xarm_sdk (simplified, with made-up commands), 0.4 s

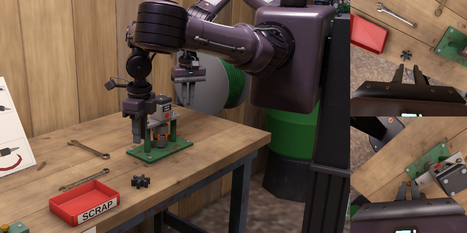R 386 -44 167, 0 0 -100, 72 69 0, 12. L 386 274 147, 0 0 -100, 7 -100 0, 26. Base. Camera -168 1164 578, 42 -84 -33, -89 -45 1
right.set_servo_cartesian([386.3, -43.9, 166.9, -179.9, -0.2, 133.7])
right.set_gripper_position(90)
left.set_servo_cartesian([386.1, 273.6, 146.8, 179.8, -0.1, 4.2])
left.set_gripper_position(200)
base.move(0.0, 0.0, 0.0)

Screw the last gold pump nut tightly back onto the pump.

right.set_servo_cartesian([431.1, -26.1, 156.2, -180.2, -0.2, 135.6])
right.set_gripper_position(0)
left.set_servo_cartesian([380.3, 285.4, 99.9, 179.8, 0.1, 13.7])
base.move(0.0, 0.1, 0.0)
